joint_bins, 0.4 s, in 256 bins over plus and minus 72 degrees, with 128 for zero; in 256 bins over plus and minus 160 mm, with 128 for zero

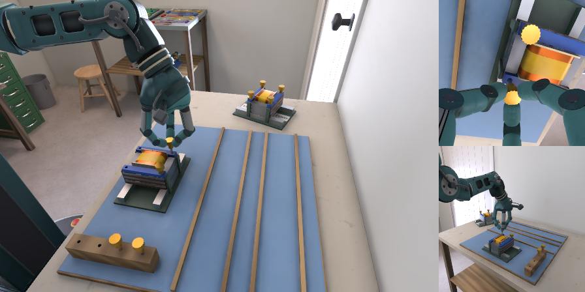R joints -16 22 73 -17 -64 -150, 534 103 117, -9 0 -100, -98 19 9, 12, tips 0 -14 151, 13 8 151, -11 7 151. Torso joints 837. Base. Camera 757 -287 455, -21 74 -64, 97 25 -3

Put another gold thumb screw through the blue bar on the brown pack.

130 127 125 138 136 110 0 128 128 128 128 128 128 128 128 128 128 128 128 128
